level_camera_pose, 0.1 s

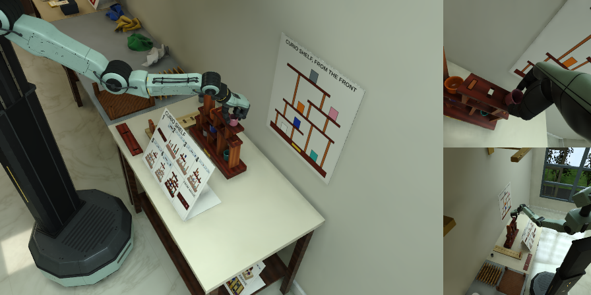R 90 1016 1157, -1 100 1, 91 1 42, 19, tips 20 29 149, 20 81 150, 8 54 75, -13 51 67. Base. Camera 2111, 3 72 70, 100 -4 0
R522754539499600501591501542019t500500500i500500500m500500500r500500500 B500500500

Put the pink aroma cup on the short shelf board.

R522754539499600501591501542004t501510498i501491498
